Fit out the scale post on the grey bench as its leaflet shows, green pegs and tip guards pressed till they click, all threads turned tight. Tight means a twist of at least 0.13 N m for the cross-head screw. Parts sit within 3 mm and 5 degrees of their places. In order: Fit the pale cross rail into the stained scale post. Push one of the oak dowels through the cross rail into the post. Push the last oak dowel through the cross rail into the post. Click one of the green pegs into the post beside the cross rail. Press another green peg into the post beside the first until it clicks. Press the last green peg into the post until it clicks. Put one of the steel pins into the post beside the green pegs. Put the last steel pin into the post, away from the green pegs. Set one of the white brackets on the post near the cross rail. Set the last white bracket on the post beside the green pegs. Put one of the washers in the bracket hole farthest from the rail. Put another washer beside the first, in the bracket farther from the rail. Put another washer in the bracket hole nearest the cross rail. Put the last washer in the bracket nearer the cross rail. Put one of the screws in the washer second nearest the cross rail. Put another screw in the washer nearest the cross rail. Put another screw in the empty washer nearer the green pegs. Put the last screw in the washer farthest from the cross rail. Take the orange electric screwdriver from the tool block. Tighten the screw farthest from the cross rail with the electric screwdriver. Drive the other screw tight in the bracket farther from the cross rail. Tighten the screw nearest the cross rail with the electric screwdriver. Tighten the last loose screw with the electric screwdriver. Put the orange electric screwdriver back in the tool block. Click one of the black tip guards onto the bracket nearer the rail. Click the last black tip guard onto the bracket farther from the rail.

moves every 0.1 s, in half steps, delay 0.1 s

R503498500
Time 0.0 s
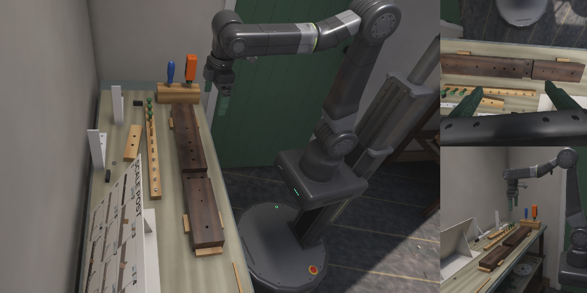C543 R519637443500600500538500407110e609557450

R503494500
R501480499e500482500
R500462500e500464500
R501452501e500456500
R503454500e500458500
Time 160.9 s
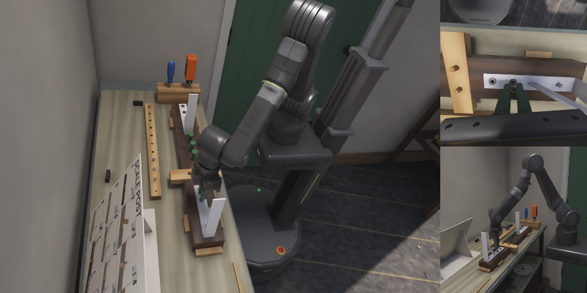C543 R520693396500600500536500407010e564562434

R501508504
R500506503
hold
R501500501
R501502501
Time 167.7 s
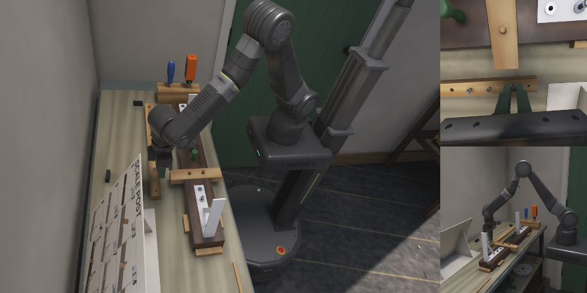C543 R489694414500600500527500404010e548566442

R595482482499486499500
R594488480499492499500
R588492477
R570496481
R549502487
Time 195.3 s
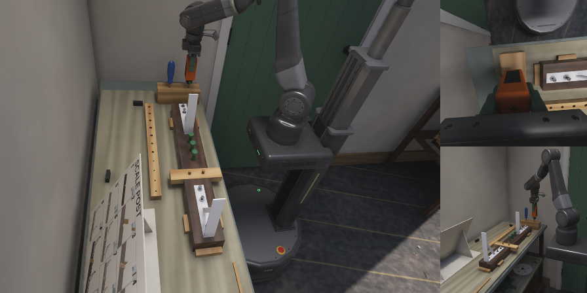C543 R496670546500600500522500402042e555553505

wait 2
R503470500
R503440500
R503414500
R502410496
R499430479500500500500
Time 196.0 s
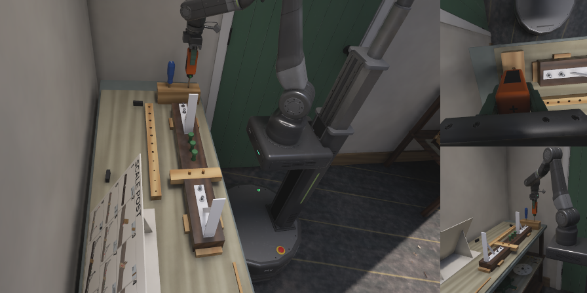C543 R496660546500600500522500402042e560550503

R496458457
R492478430
R490488411501500499500
R493492399
R496494402
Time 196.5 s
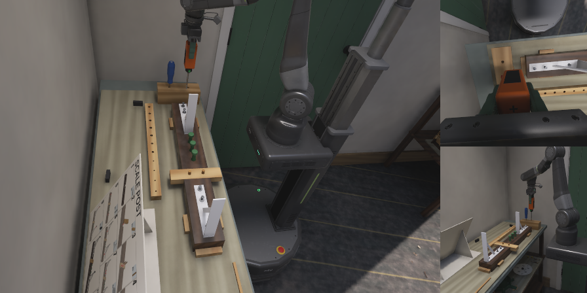C543 R494649533500600501522500402042e567547496

R501498422
R502500446
R501506472
R500508492
R500506500
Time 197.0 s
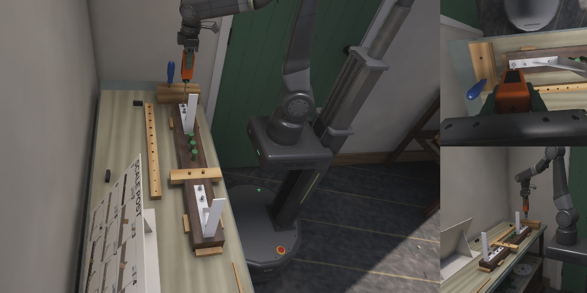C543 R493650515501600501522501402042e570546490

hold
hold
hold
R503502500
R503508500500498500500
R503512500
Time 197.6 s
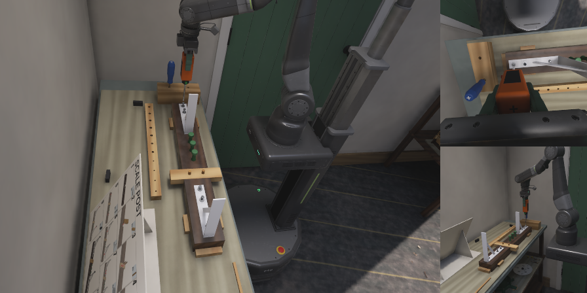C543 R493652515501600500522500403042e569546490

R501512499
R501512499
R501510499
R501510499
hold
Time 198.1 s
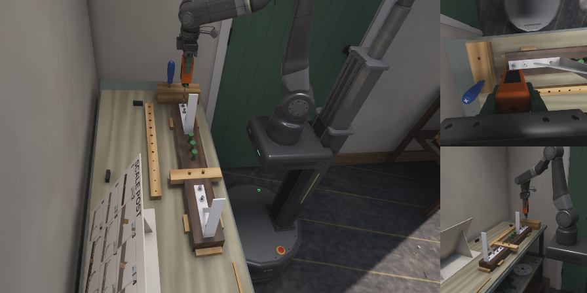C543 R493654515501600501523500403042e567547490

R501512499
hold
R501512499
R501514499
hold
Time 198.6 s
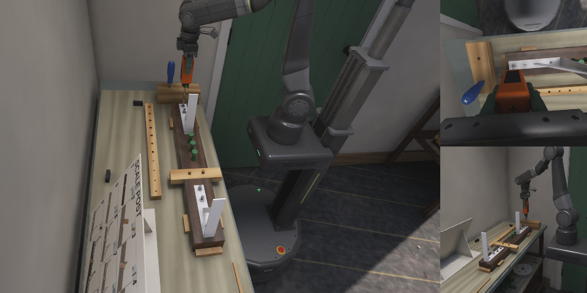C543 R493654515501600501523501403042e567547490

R501514499
R500514500
R500514500
R501514499
R501514499
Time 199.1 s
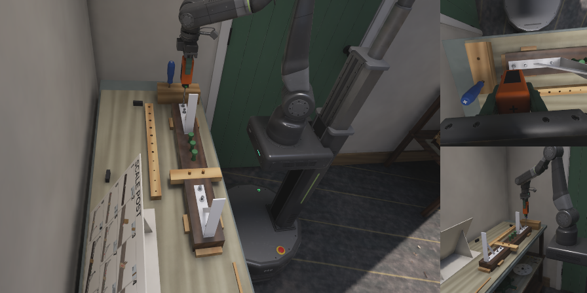C543 R493655515501600500523500403042e566547490

R501514499
hold
R501514499
hold
R501514499
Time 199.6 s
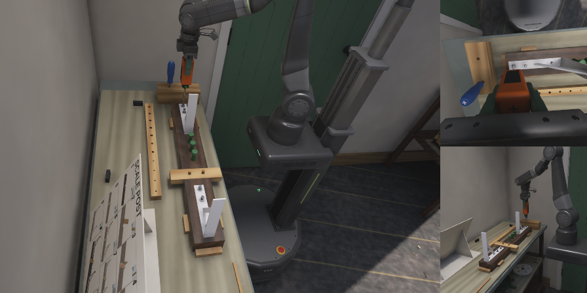C543 R493656515501600501523501403042e566547490

hold
R500514500
hold
R501514499
R501514499
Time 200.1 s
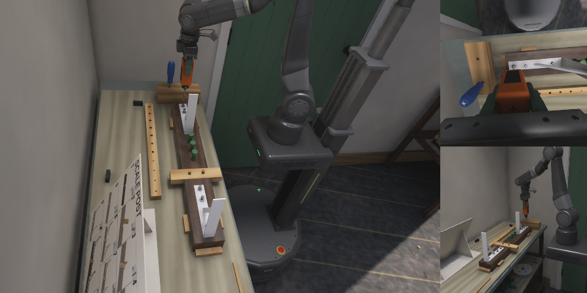C543 R493657515501600500523500403042e566547491

hold
hold
hold
R501512499
hold
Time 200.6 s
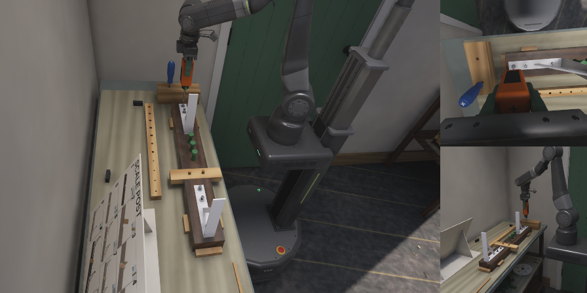C543 R493657515501600501524500403042e565547491

hold
hold
hold
hold
R501506499500502500500
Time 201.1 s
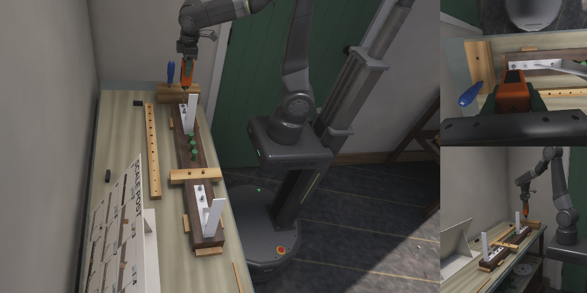C543 R493657515501600501525501403042e565547491

R501500499500498500500
R503498500500492500500
R503494500500490500500
R503488500500492500500
R501482499
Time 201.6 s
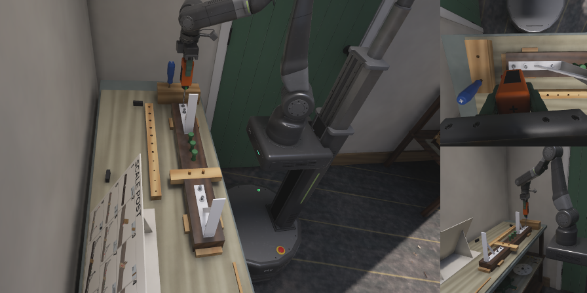C543 R493656515501600501531500405042e566547490

R501486499
hold
hold
R501490499
R503480497
R508468479500506500500
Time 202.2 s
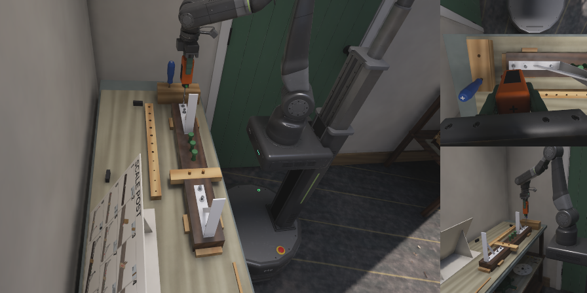C543 R493655515501600501531500405042e567547490

R511464459500512500500
R514478451499512501500
R513494455499510501500
R508506473
R505510490
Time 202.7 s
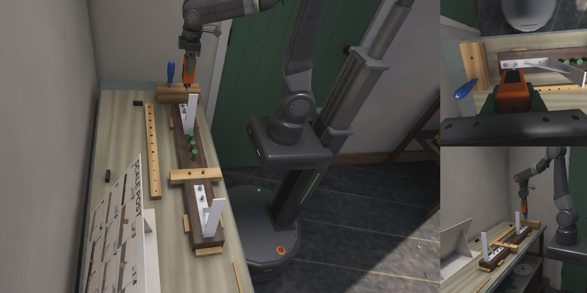C543 R495649506500600500523500403042e574545488

hold
hold
hold
R500504500
R499510501
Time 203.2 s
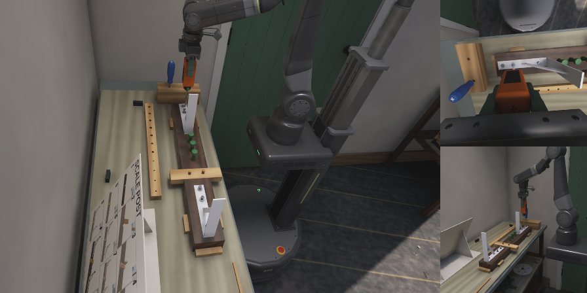C543 R495651505500600500523500403042e573545487

R500512500
R503512500
R503512500
R503512500
R501512499
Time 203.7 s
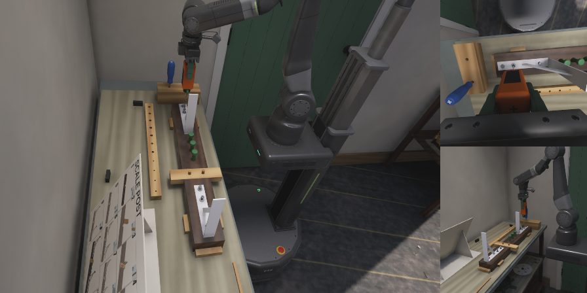C543 R495654505501600500523500403042e571546487

hold
R500514500
R500514500
R500516500
hold
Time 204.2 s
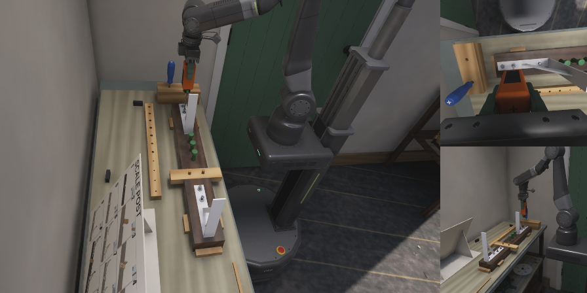C543 R495654505501600500523500403042e571546487

R500516500
R501516499
R501516499500502500500
R500516500
R500516500500500500500
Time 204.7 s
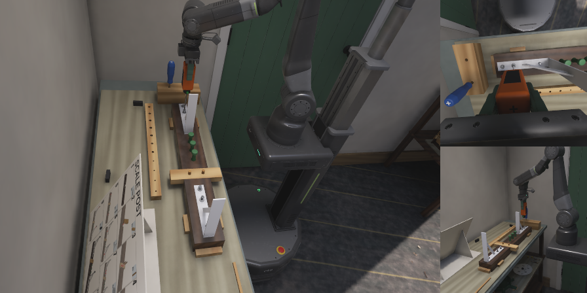C543 R495655505501600500522500402042e570546487

R501516499
R501516499
hold
R500516500
hold
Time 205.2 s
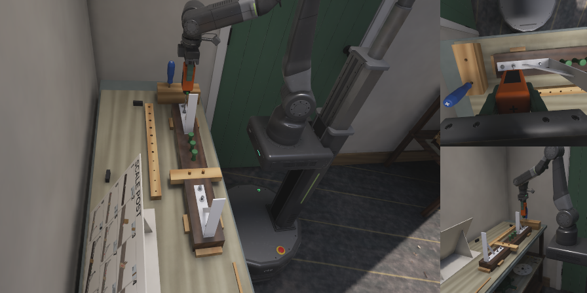C543 R495656505501600500523500403042e570546487

R501516499
R501516499
hold
R501516501
hold
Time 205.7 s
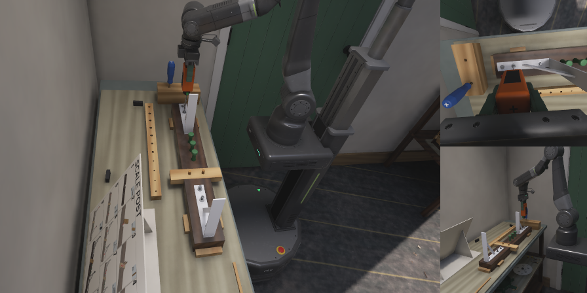C543 R495656505501600500523500403042e569546487

R501516499
hold
hold
hold
hold
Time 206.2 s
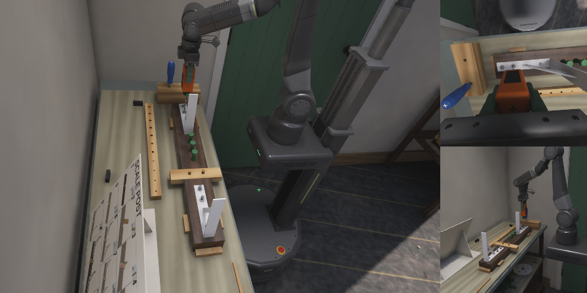C543 R495657505501600500523500403042e569546487

R501512501
hold
hold
R501512499
hold
